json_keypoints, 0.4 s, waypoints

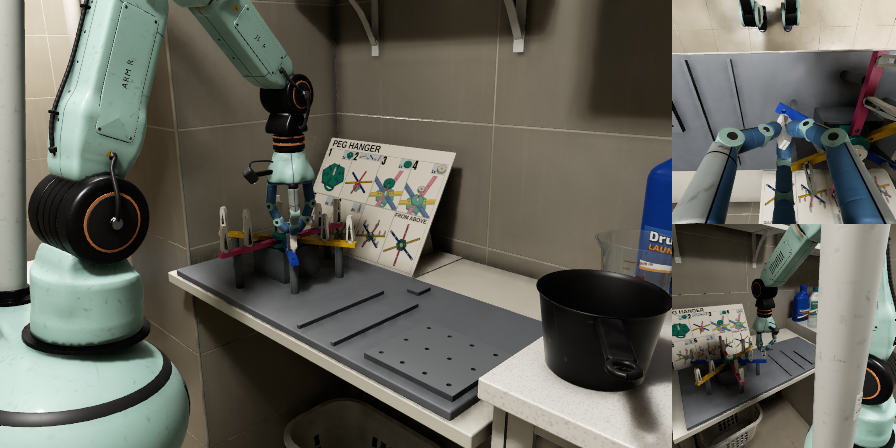R 363 58 166, 0 0 -100, 52 85 0, 9, tips 0 -12 145, 11 6 146, -11 7 146. Base. Camera -288 -783 479, 65 71 -28, 73 -68 -2
{"arm": {"points": [362.7, 57.8, 286.1, 355.4, 46.1, 166.0, 370.3, 70.5, 166.2], "thumb": [0.0, -11.6, 145.4], "index": [10.7, 5.6, 145.6], "middle": [-11.4, 6.6, 145.7]}, "base": [0.0, 0.0, 0.000]}

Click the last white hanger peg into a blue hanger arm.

{"arm": {"points": [361.7, 58.2, 274.6, 356.6, 50.1, 154.6, 366.8, 67.3, 154.7], "thumb": [0.0, 1.8, 138.0], "index": [-9.3, -3.5, 132.6], "middle": [9.5, -2.5, 132.7]}}
